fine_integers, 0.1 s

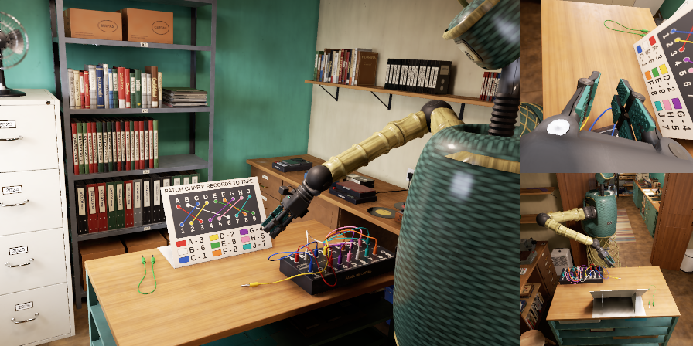R 670 -249 1025, 51 41 -76, 63 -78 0, 31. Camera 12 919 1575, 50 -82 -26, -85 -53 5
66953,-24882,102543,-25893,-9171,-9650,3065

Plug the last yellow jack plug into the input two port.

68363,-21995,98910,-23982,-10491,-10411,3067
